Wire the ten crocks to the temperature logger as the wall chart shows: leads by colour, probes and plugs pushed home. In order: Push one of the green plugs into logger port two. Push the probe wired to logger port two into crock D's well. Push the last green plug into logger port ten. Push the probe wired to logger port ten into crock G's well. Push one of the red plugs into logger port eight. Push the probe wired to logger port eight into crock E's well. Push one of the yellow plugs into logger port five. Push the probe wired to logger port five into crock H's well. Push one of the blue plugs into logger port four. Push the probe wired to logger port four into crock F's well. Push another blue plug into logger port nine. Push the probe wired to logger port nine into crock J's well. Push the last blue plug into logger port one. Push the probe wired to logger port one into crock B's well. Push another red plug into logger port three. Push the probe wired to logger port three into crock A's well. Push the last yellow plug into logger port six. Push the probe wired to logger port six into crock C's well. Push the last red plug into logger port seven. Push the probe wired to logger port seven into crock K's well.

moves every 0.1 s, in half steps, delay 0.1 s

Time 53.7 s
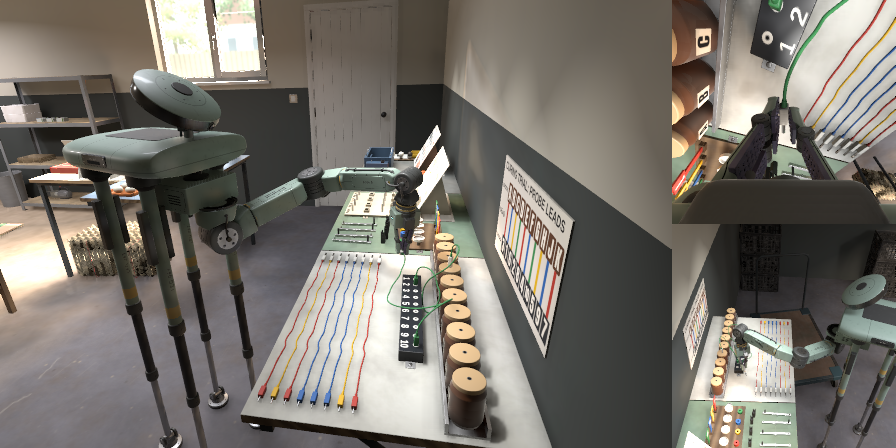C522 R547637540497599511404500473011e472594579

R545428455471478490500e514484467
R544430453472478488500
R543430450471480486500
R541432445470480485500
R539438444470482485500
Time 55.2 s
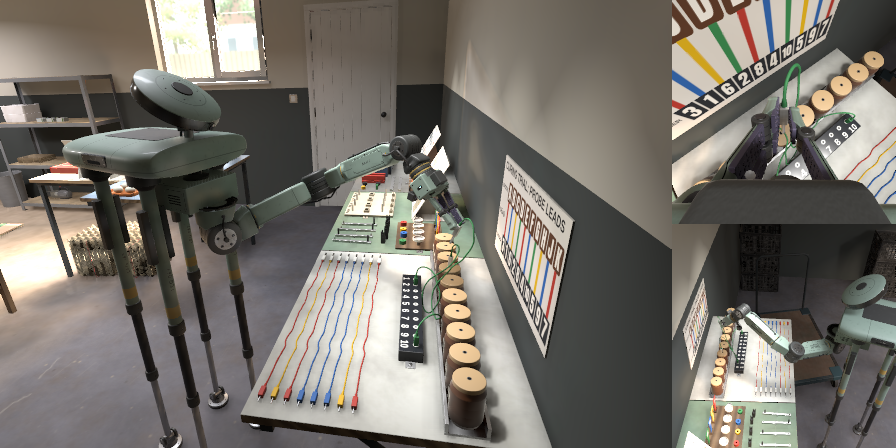C522 R571598488549570448426500432011e476593571

R484526398474490476500
R478544402478492478500
R475558411481494479500
R476574427486498484500e509540500
R477586444489500490500e510548498
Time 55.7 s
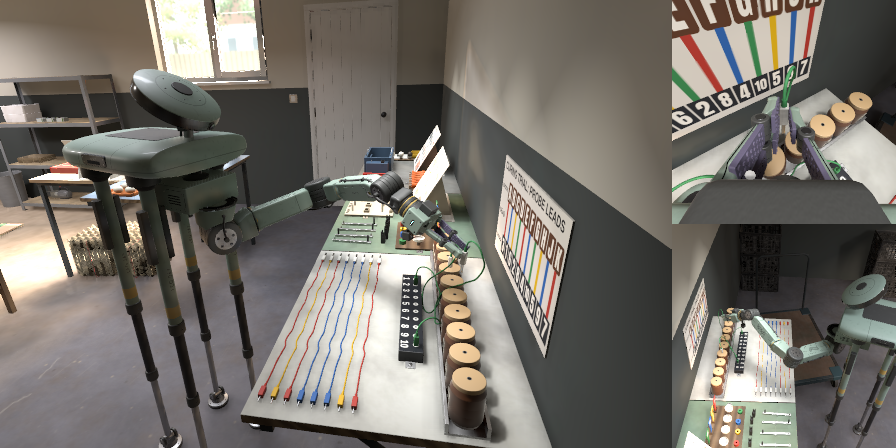C522 R566608463565546440432500426011e478601573

R484578465494500495500e510552498
R492558485497500496500e507542499
R496534496e501520503
hold
hold
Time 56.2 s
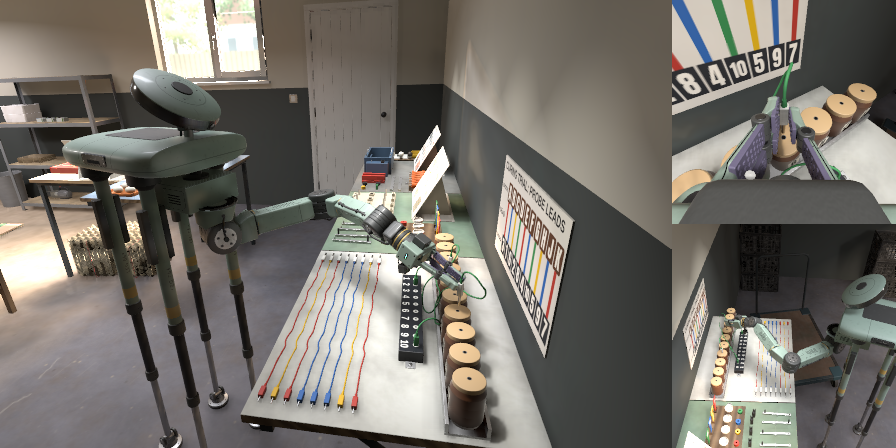C522 R563623456567541438432500426011e480612573

R500498500
hold
R500506500
R499516502498500499500
R499522502496500500500
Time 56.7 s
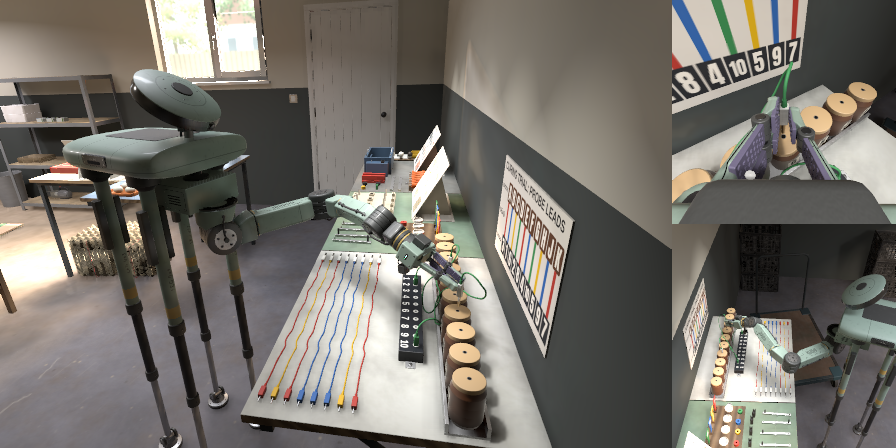C522 R563624456567541438432500426011e479612573

R499524502
R500526500500500500500
R500534500
R503534499502500501500e500508500
R504534500504500504500e501500498
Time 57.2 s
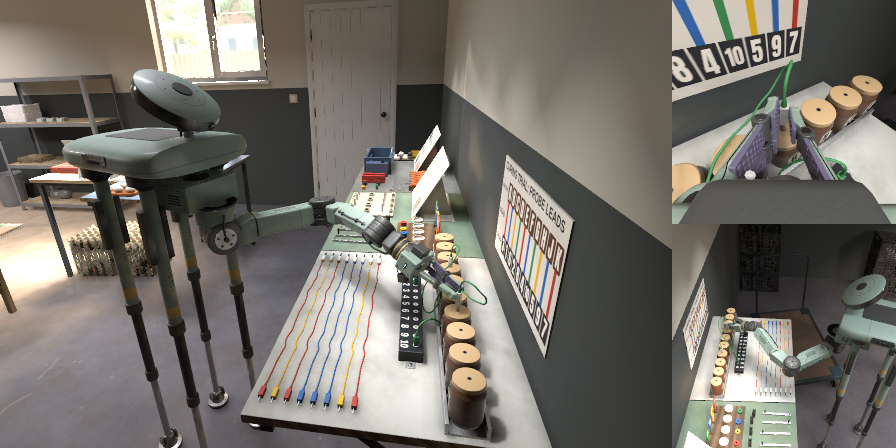C522 R563631457567540438432499426011e479618574

R503530499e502500496
R501532498504498504500
R502532496
R501518498
R501512498501500503500
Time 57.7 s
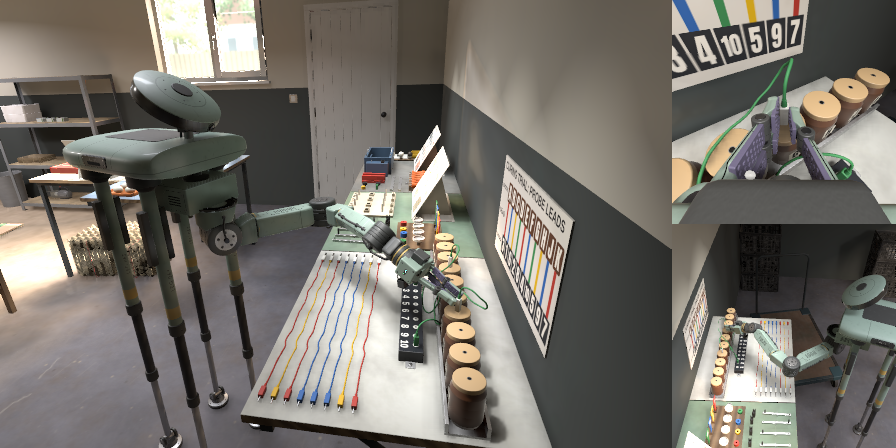C522 R563634457568540438433500426011e479619574

R500502500499500502500
R500498500500500500500
R500498500500500500500
hold
hold
R500498500500500500510
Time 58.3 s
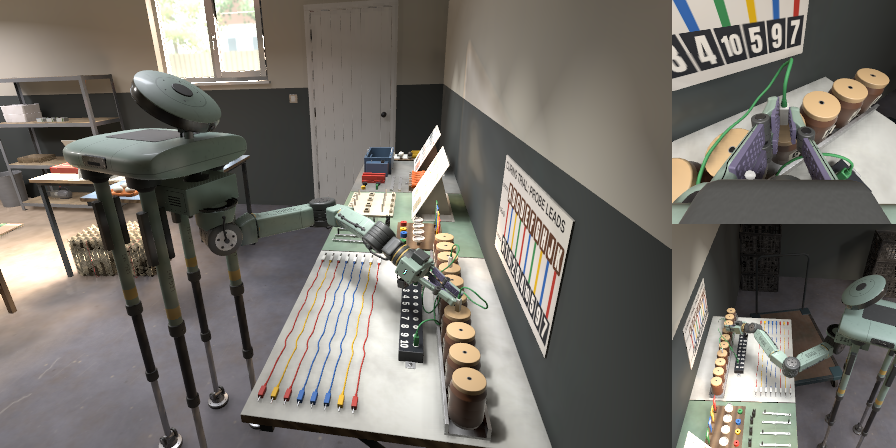C522 R563634457568540438433499426011e479619574

R500498500500500500509
hold
hold
R492496507
R478488521
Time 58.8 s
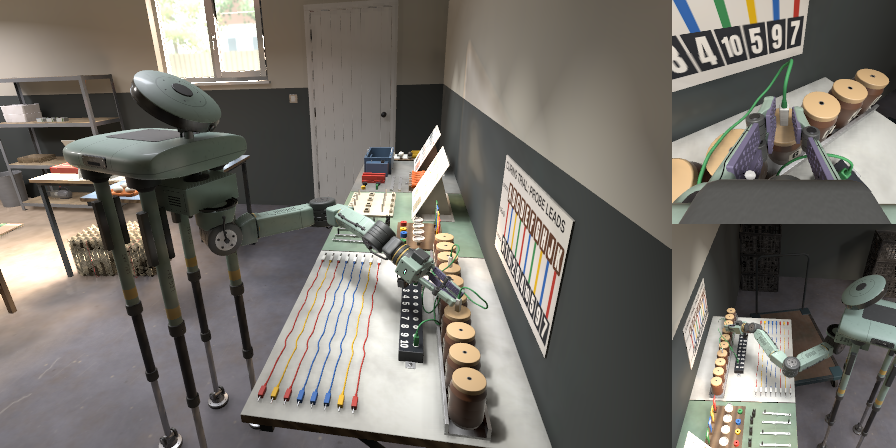C522 R563634457568540438433500426020e479619574

R465476534
R452468545
R444468544503506504500e466464550
R442476531511514510500e465434543
R439482510518522513500e476428521
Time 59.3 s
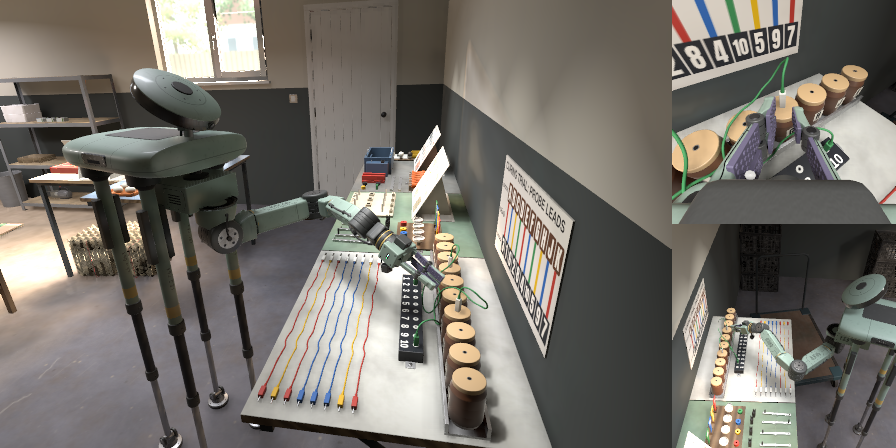C522 R551627467565542437431499428020e473615584

R435488492521526517500e488440501
R435486474521526517500e501448485
R433490460521526515500e513460471
R434496449522526513500e522466457
R437500443522528513500e527470446
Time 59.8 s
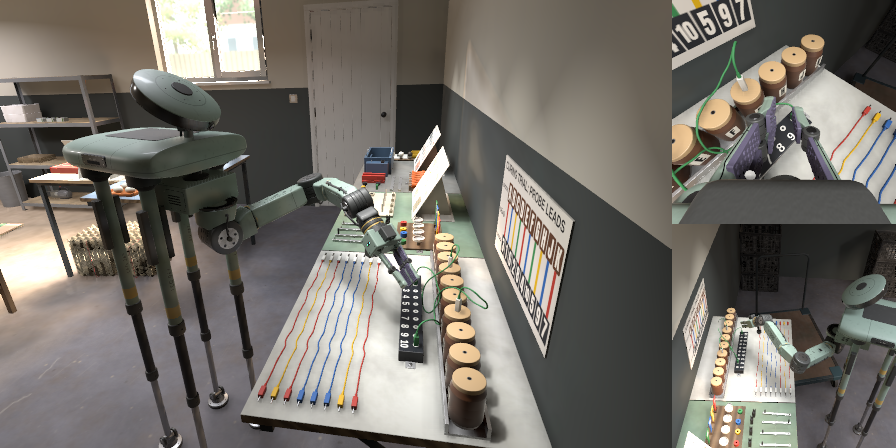C522 R532624460541564435415501447020e472599582

R441504439522526513500e530472437
R445508436523526512500e531476429
R447514435524526510500
R450518435525526508500
R453522434525524508500
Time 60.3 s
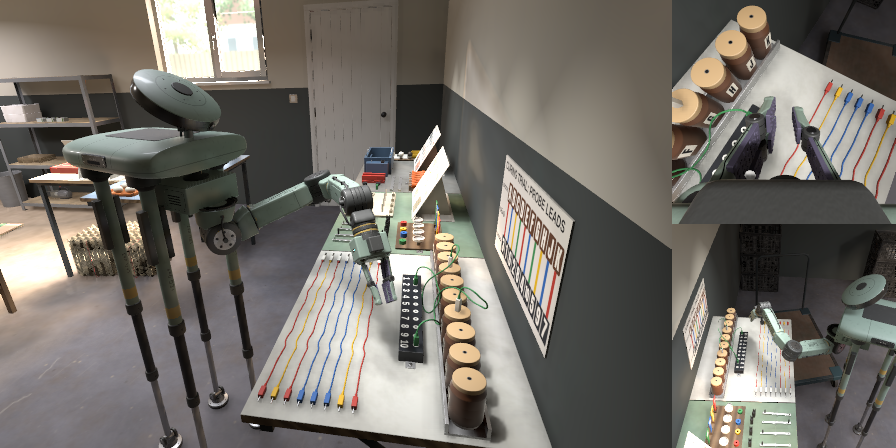C522 R519626444520579442405500467020e479594567

R458526436524524505500e522486408
R462532438524524505500e517486403
R465534440525524504500e513492403
R467538441526526502500
R471544443524524501500
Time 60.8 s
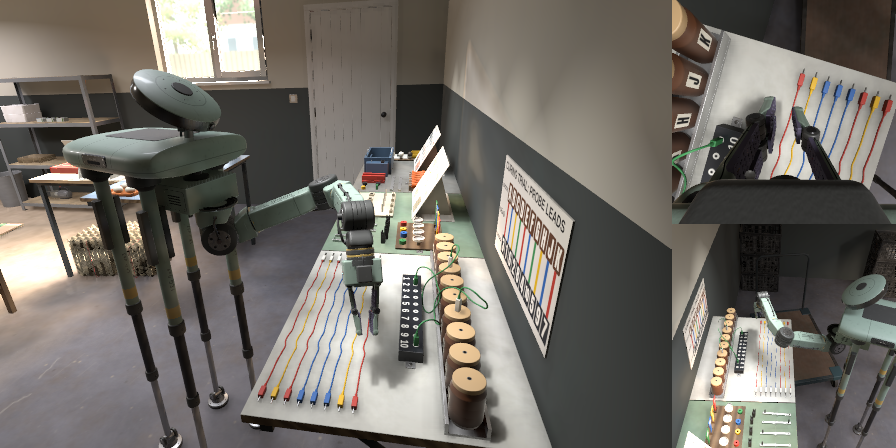C522 R508634427504592460400500491020e485591541

R475548443525524499500
R480552445526524497500
R487548455521522497500e489510414
R490540466517518497500
R496524480510510498500
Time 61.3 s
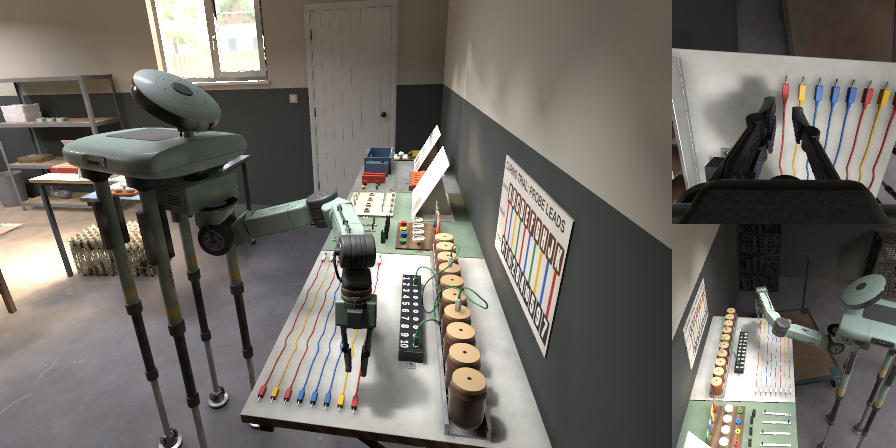C522 R503647413498598481401500513020e485594514

hold
R500500500501500498500
hold
R500500500
R503518499
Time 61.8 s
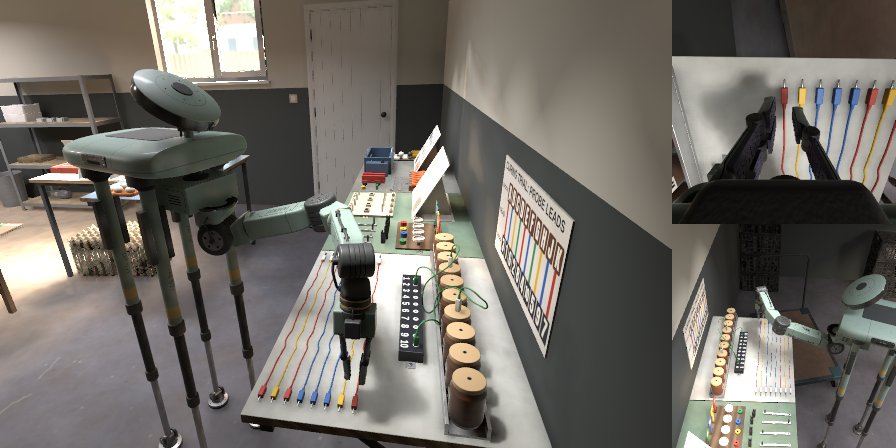C522 R502649411498599485401500516020e484595508

R500550500
R500566500
R500560500e507526504
R500538500e504512502
R500522500e502508501
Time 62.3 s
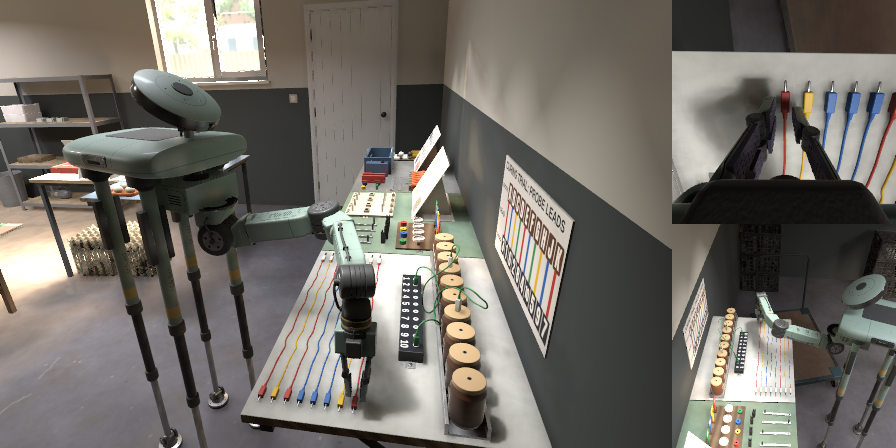C522 R502662411498599485401500516020e485601509

R500512500e501504503
hold
hold
hold
R500500500500500500480
hold
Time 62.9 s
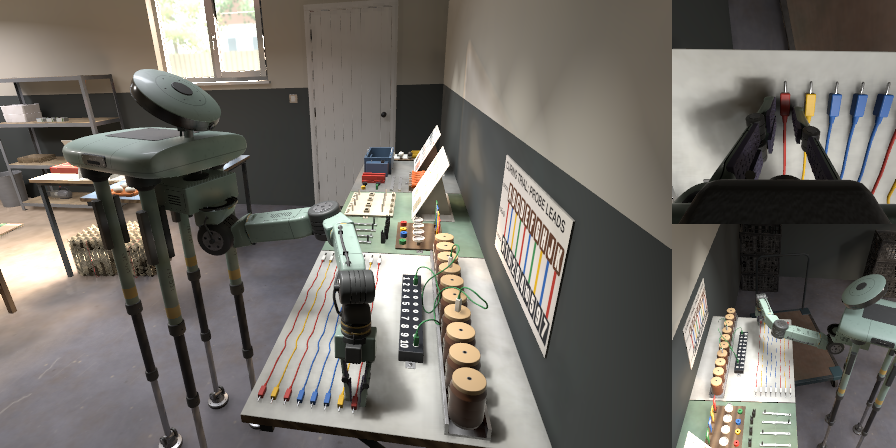C522 R502664411498599485401500516020e485602509

hold
hold
hold
hold
hold
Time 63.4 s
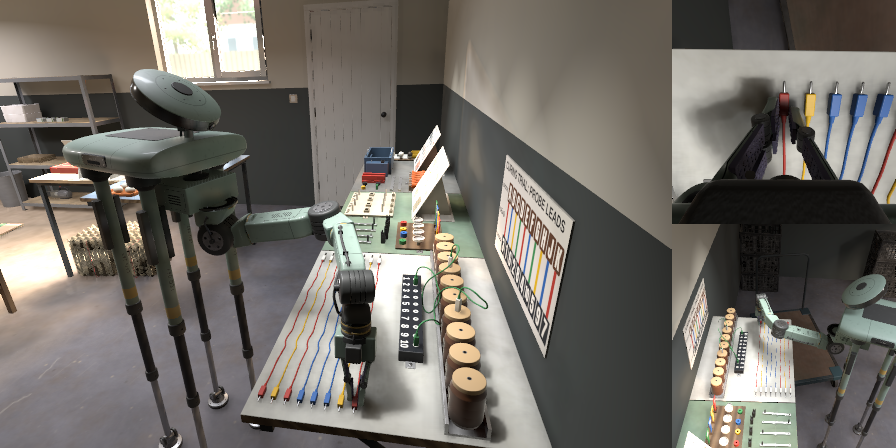C522 R502664411498599485401500516011e485602509

hold
hold
hold
R502482501500510500500
R505462503502520501500
R509446504503530499500
